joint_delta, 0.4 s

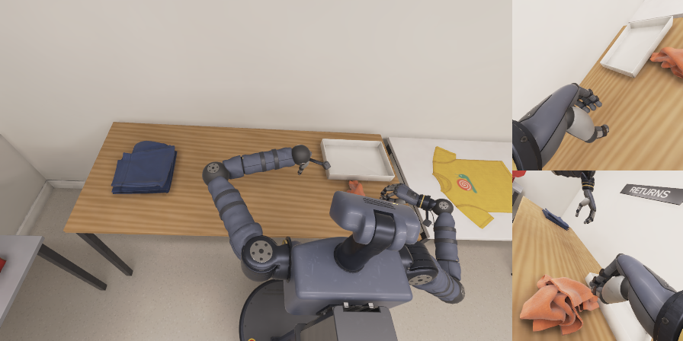R joints -10 47 25 101 113 -71 -66, 445 -364 153, 33 45 -83, 46 69 56, 0, tips 14 41 124, 22 49 125, 4 52 125, -13 51 122, -28 53 109. L joints 87 31 -80 111 60 -78 58, 526 25 242, 0 0 -100, -92 40 0, 39, tips 15 -20 125, 21 -74 126, 4 -74 126, -12 -75 122, -27 -77 109. Torso joints 701. Base. Camera -177 284 1152, 60 -5 -80, 1 -100 7

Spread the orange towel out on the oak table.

R480487532496487486504500t501505498i500501500r500500499l500501500 L501500500500500499500499t500500500i500500500m500500500r500500500l500500500
